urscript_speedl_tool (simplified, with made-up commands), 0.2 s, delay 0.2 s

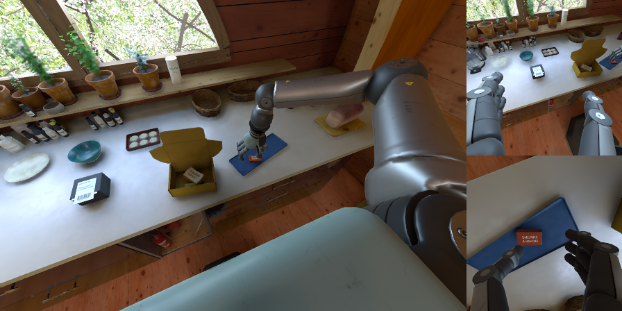R 82 573 471, -7 99 13, -98 -4 -18, 69, tips 0 -44 145, 23 42 146, 0 42 147, -23 42 147. L -507 229 -71, -7 52 85, 100 9 3, 126, tips 0 76 145, 23 -74 147, 0 -74 147, -23 -74 147. Base. Head -21 51. Camera 656, 0 78 62, 100 0 0

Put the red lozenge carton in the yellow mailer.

right: speedl(in_tool([-0.017, -0.035, 0.014, 0.03, 0.08, 0.12]), a=5)
right: rq_move(116)
right: set_thumb([0.000, 0.000, 0.000])
right: set_index([0.000, 0.000, 0.000])
right: set_middle([0.000, 0.000, 0.000])
right: set_ring([0.000, 0.000, 0.000])
left: speedl(in_tool([0.002, 0.002, 0.001, 0.00, 0.00, 0.00]), a=5)
left: rq_move(0)
left: set_thumb([0.000, 0.000, 0.000])
left: set_index([0.000, 0.000, 0.000])
left: set_middle([0.000, 0.000, 0.000])
left: set_ring([0.000, 0.000, 0.000])
set_base([0.000, 0.000, 0.00])
set_head([0.00, 0.00])
